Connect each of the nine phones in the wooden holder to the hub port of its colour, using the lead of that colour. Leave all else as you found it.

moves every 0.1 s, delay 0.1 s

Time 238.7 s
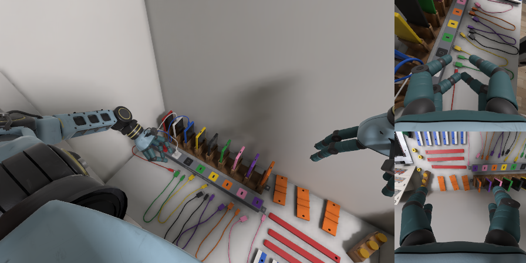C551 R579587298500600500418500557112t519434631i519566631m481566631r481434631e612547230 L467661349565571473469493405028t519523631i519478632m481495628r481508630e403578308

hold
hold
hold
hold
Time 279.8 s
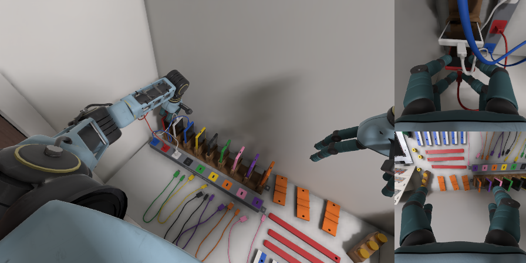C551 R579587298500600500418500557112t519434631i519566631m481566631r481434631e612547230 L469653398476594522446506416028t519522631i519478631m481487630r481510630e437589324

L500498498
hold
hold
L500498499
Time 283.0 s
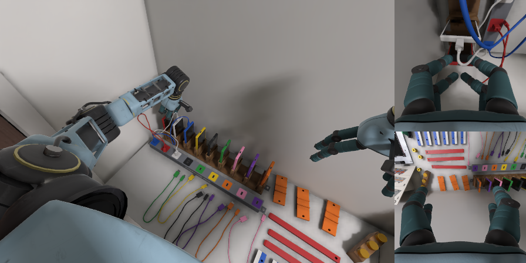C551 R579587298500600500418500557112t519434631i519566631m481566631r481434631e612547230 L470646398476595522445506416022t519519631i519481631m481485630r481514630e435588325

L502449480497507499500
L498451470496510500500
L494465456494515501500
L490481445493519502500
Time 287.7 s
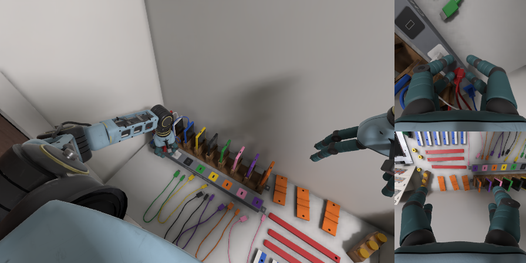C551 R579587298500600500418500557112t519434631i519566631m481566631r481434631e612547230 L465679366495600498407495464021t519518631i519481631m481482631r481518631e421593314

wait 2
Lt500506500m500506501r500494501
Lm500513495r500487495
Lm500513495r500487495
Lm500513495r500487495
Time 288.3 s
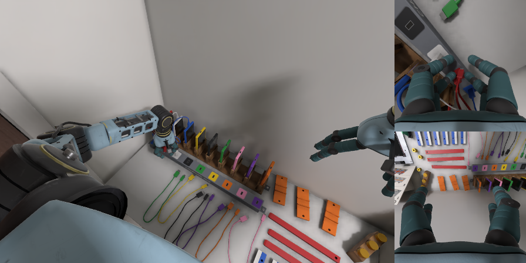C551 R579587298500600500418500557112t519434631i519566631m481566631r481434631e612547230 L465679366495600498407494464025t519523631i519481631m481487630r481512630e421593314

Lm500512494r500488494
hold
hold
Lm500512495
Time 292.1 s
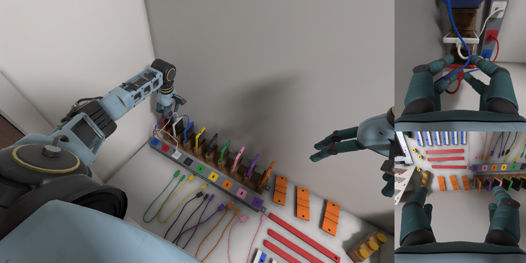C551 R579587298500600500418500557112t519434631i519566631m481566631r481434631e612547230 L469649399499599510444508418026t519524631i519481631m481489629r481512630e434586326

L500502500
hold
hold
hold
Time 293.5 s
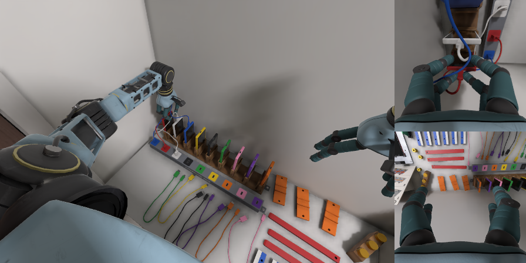C551 R579587298500600500418500557112t519434631i519566631m481566631r481434631e612547230 L469651400500599510443508418026t519524631i519481631m481489629r481512630e435587326

hold
hold
hold
L499505499499500501500
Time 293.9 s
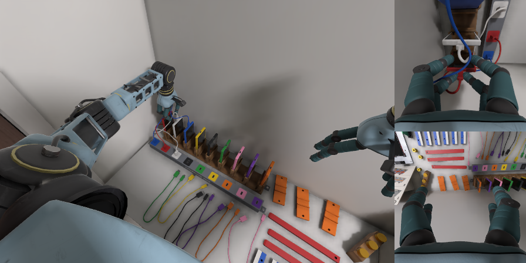C551 R579587298500600500418500557112t519434631i519566631m481566631r481434631e612547231 L469651400499600509443507418026t519524631i519481631m481489629r481512630e436586326

L499508499497500502500
L499510499496500502500
L499510499496500502500
hold
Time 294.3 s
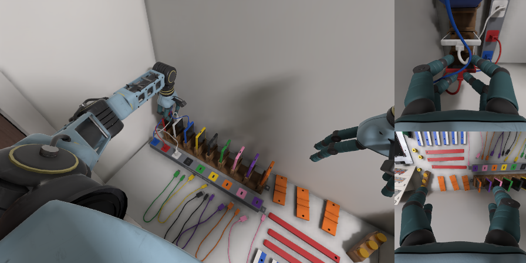C551 R579587298500600500418500557112t519434631i519566631m481566631r481434631e612547231 L469653400497600506443503418026t519524631i519481631m481489629r481512629e440586328

hold
L499503499
L499500499
L499499499
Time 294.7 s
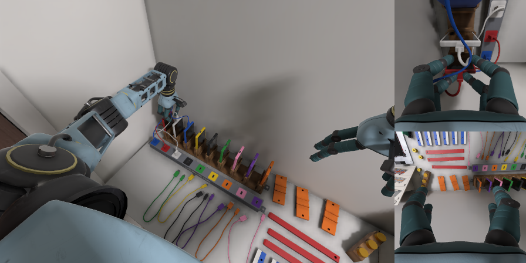C551 R579588298500600500418500557112t519434631i519566631m481566631r481434631e612547231 L469653400495600505443501418026t519524631i519481631m481489629r481511629e441586328

hold
hold
hold
Lm500495499r500505499
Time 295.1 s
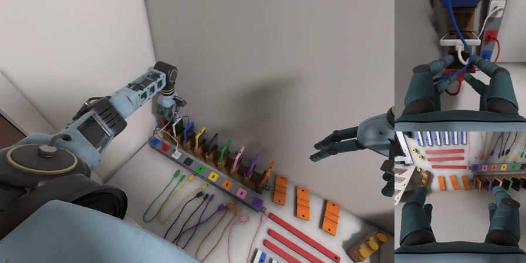C551 R579587298500600500418500557112t519434631i519566631m481566631r481434631e612547230 L469653400496600505443501418026t519524631i519481631m481488629r481512629e440586328

hold
hold
Lm500494499r500506499
Lm500494501r500506501
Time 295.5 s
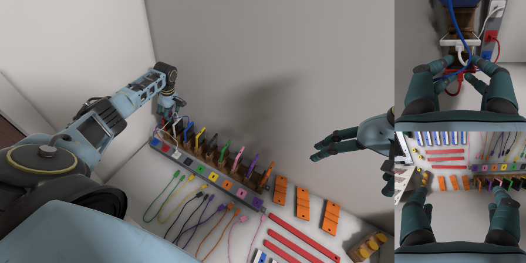C551 R579587298500600500418500557112t519434631i519566631m481566631r481434631e612547230 L469653400496600504443501418026t519524631i519481631m481484628r481517628e440586327

Lm500496502r500504502
Lm500499502r500500502
Lm500500502r500500502
Lr500499501
Lr500500501
hold
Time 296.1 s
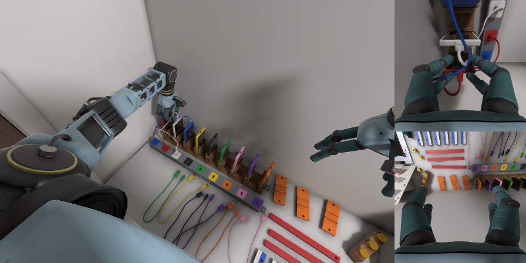C551 R579587298500600500418500557112t519434631i519566631m481566631r481434631e612547230 L469653400496600504443501418026t519524631i519481631m481480631r481520631e440586328

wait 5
L501490497501500500500t500495500i500499500r500499500
L501480496
L501467495502500500500t500498500i500501500
L501458494502499499500t500497499i500508498m500507498r500493498
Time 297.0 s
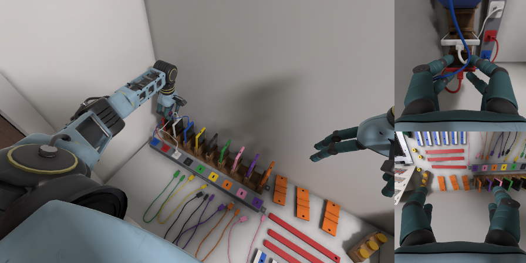C551 R579587298500600500418500557112t519434631i519566631m481566631r481434631e612547230 L469649399496600505443502418023t519520631i519481631m481480631r481519631e437585327

L501450490502498500500t500500501i500501500m500499500r500499500
L501448486501498501500t500496499i500504499m500504499r500495499
L500454482501498501500t500500501i500496501m500498501r500503501
L500463480499497501500
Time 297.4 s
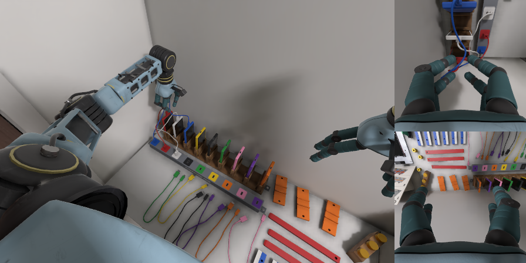C551 R579587298500600500418500557112t519434631i519566631m481566631r481434631e612547230 L470632396496600508444504417017t519518631i519485630m481483630r481516630e430581327

L499474481499497501500m500498501
L499482484498497501500
L499490489
hold
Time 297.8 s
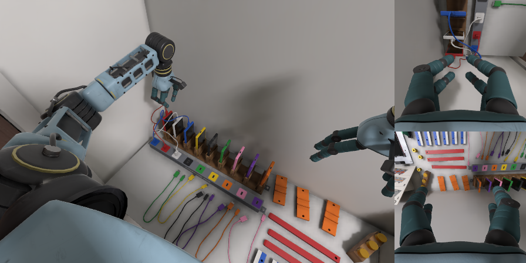C551 R579587298500600500418500557112t519434631i519566631m481566631r481434631e612547230 L469623390494600507447503415022t519519632i519481631m481482631r481519631e426580326

hold
hold
hold
L500499497500499500500
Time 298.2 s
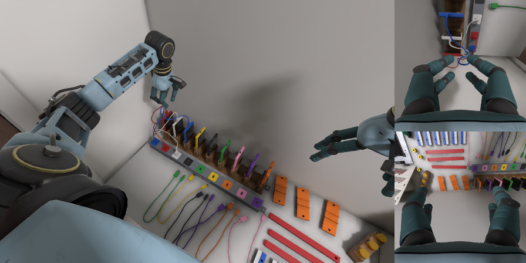C551 R579587298500600500418500557112t519434631i519566631m481566631r481434631e612547230 L469623390494600506447502415022t519519632i519481631m481481631r481519631e426580326

L501501491501495499500
L502503483502490498500e488500494
L506507471504483498500
L511510459506478497500
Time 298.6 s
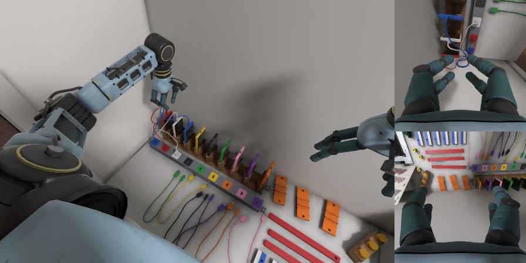C551 R579587298500600500418500557112t519434631i519566631m481566631r481434631e612547230 L470624385495600508457505410022t519519632i519481631m481481631r481519631e422580323

L516513450508474497500
L519515445509472497500
L521518443507472496500
L521522445506474493500
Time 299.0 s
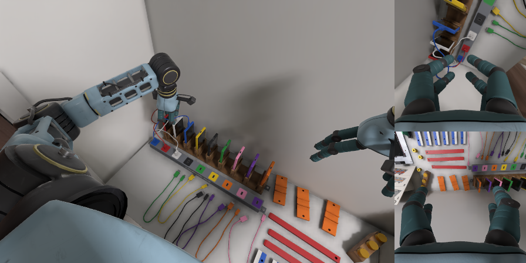C551 R579587298500600500418500557112t519434631i519566631m481566631r481434631e612547230 L476630367494598517488516402022t519519632i519481631m481481631r481519631e415582317

L521526447504478488500
L520530449503482484500
L519534452502487479500
L518537454502490475500
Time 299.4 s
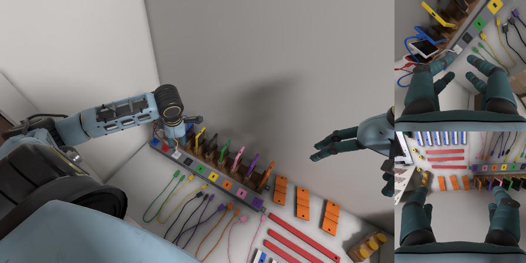C551 R579587298500600500418500557112t519434631i519566631m481566631r481434631e612547230 L484640350507597521515520403022t519519632i519481631m481481631r481519631e409586309

L518539457502493472500
L517540459502496469500
L516541462503497468500
L514542465504498467500
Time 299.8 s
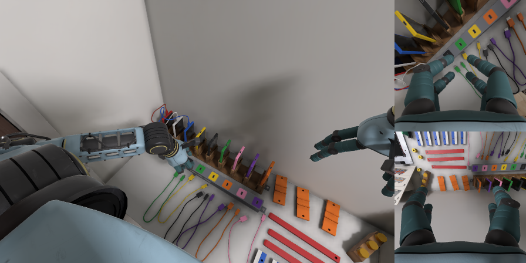C551 R579587298500600500418500557112t519434631i519566631m481566631r481434631e612547231 L491654336539589525529514405022t519519632i519481631m481481631r481519631e400587296

L512543466505497467500
L511543468506496468500
L510544470507495468500
L509543473507494469500
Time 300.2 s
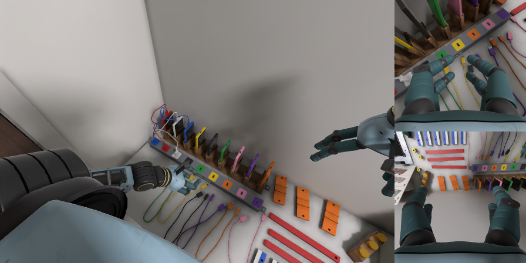C551 R579587298500600500418500557112t519434631i519566631m481566631r481434631e612547231 L496669325568565532538506408022t519519632i519481631m481481631r481519631e400594277

L507539480507493473500
L504532487506492479500
L502524493505492485500
L501516497504493489500
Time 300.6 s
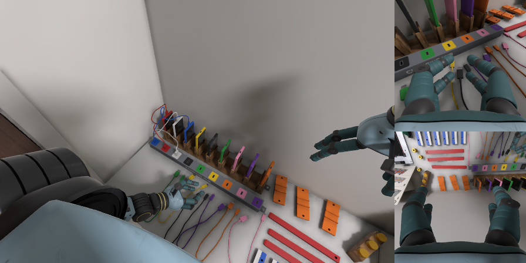C551 R579587298500600500418500557112t519434631i519566631m481566631r481434631e612547231 L498680320580541543547501412022t519519632i519481631m481481631r481519631e407603270

hold
L500503499
hold
hold
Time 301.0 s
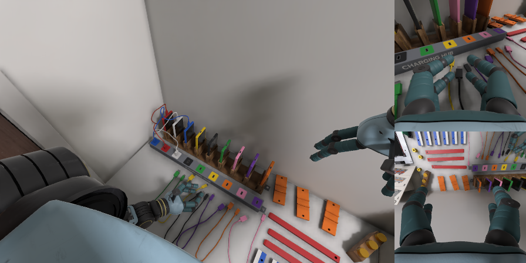C551 R579587298500600500418500557112t519434631i519566631m481566631r481434631e612547231 L499683320581536547550500414022t519519632i519481631m481481631r481519631e410606268

hold
hold
hold
L500500500
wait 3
L498500497t500504499i500496500m500495500r500504500
L496501494500501500500
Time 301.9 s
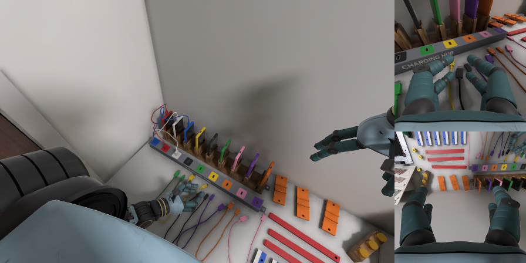C551 R579587298500600500418500557112t519434631i519566631m481566631r481434631e612547231 L499683320581536547550500414022t519519632i519481631m481481631r481519631e410606268

L494503490499502500500m500496500
L494504488t500501500
L495507490500502499500
L496509493
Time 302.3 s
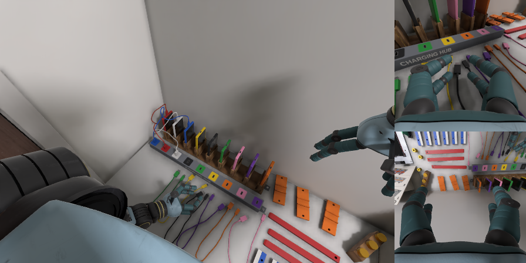C551 R579587298500600500418500557112t519434631i519566631m481566631r481434631e612547231 L497684317581536545549499413029t519523631i519477631m481477631r481523631e409605268

L498509496500501500500
L499507498
L499504501
L498501503
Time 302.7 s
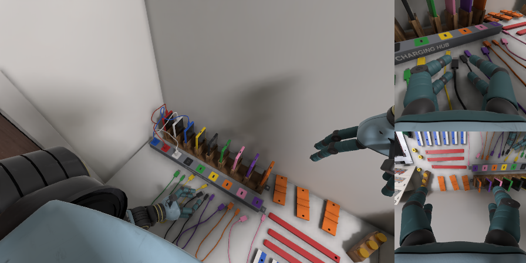C551 R579587298500600500418500557112t519434631i519566631m481566631r481434631e612547231 L496687316582536544548499412029t519523631i519477631m481477631r481523631e411606269

L496500506
L496500508
L499500510
L503500510
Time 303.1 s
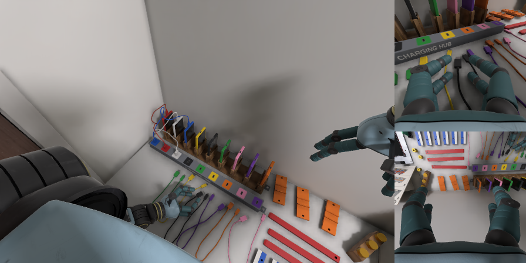C551 R579587298500600500418500557112t519434631i519566631m481566631r481434631e612547231 L495687319582536544548499412029t519523631i519477631m481477631r481523631e411606272

L507500508
L510500506
L510500504
L510500503
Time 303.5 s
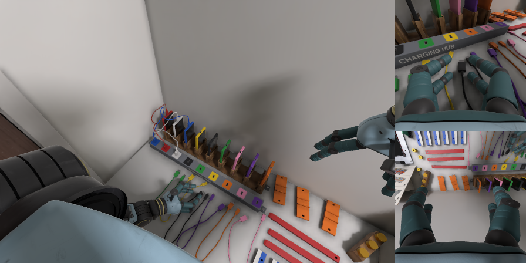C551 R579587298500600500418500557112t519434631i519566631m481566631r481434631e612547231 L498687321582536544548499412029t519523631i519477631m481478631r481523631e412607273

L508500502m500498501
hold
L503500500
hold
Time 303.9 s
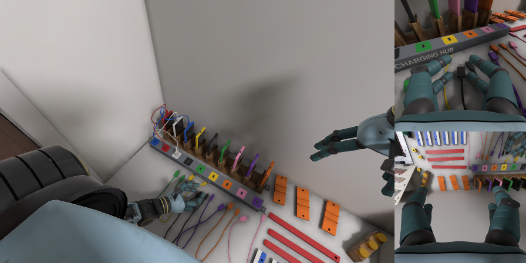C551 R579587298500600500418500557112t519434631i519566631m481566631r481434631e612547231 L500687322582536544548499412029t519523631i519477631m481477631r481523631e413608273

hold
hold
Lt500495500i500505500m500505500r500495500
Lt500490500
Lt500495500i500505500m500506500r500495500
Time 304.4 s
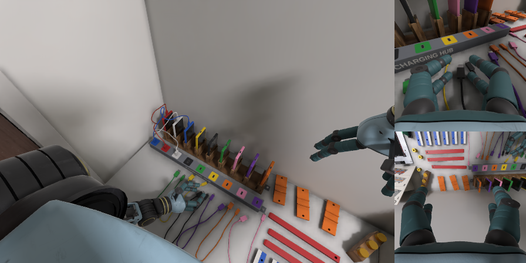C551 R579587298500600500418500557112t519434631i519566631m481566631r481434631e612547231 L500687322582536545548499412025t519521631i519479631m481477632r481521631e414608273

Lt500495500i500505500m500506499r500495500
Lt500497500i500505500m500507499r500495500
hold
Lm500506500
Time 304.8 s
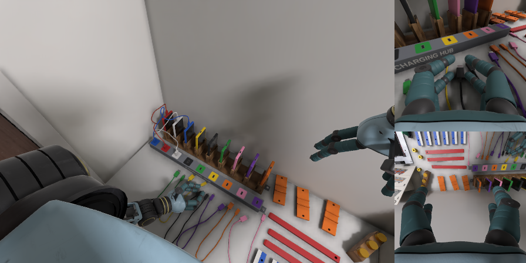C551 R579587298500600500418500557112t519434631i519566631m481566631r481434631e612547231 L501687322582536544548499412013t519514631i519485631m481482631r481515631e414608273

Lt500500499m500501500r500499500
Lt500513500i500496500m500513495r500487495
Lt500514500m500513495
Lt500513501r500489496
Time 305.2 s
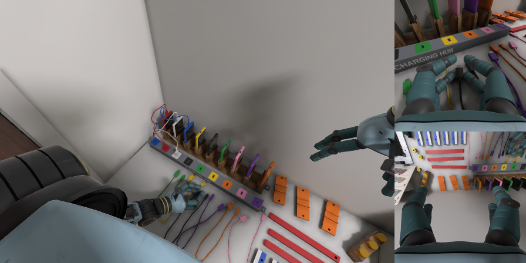C551 R579587298500600500418500557112t519434631i519566631m481566631r481434631e612547231 L501687322582536544548499412018t519519631i519485631m481484631r481513631e414608273

Lt500506500
hold
Lm499511496
Lm499511496
Lm499511496
Lm499511496
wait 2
L498496497498502504500
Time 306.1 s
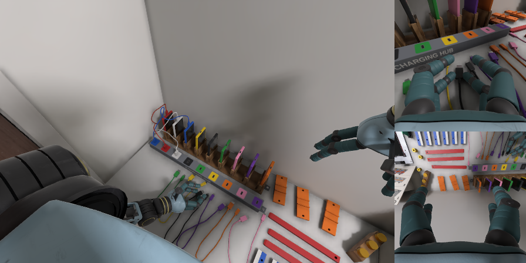C551 R579587298500600500418500557112t519434631i519566631m481566631r481434631e612547231 L501687322582536544548499412030t519528631i519482631m481484631r481513631e414608273

L497492496496505509500
L495487497494509515500
L494485500493513520500
L492485504493515524500
